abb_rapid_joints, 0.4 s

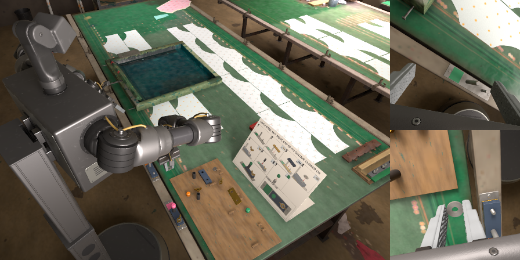R joints 69 8 -115 97 -64 -25 104, 379 -73 868, 0 0 -100, -97 26 0, 23. L joints 54 77 -101 113 -13 -25 -73, 429 426 940, 50 -17 -85, 0 -98 20, 110. Torso joints 916. Base. Camera -140 -758 1960, 51 50 -70, 69 -72 -1
T_ROB_R: MoveAbsJ [68.7,7.8,-115.2,97.4,-64.3,-24.6,103.6], vmax, fine, tool0;
T_ROB_R: g_MoveTo 22.7;
T_ROB_L: MoveAbsJ [53.7,76.5,-100.9,113.5,-13.1,-25.2,-73.4], vmax, fine, tool0;
T_ROB_L: g_MoveTo 110.0;
Set_torso [915.5];
Set_base [0.0,0.0,0.0];

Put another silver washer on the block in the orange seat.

T_ROB_R: MoveAbsJ [65.3,-3.1,-116.5,93.9,-66.4,-26.2,109.7], vmax, fine, tool0;
T_ROB_R: g_MoveTo 0.0;
T_ROB_L: MoveAbsJ [53.9,76.6,-100.9,113.8,-13.5,-25.6,-73.2], vmax, fine, tool0;
Set_torso [914.4];
Set_base [-0.1,0.0,0.0];
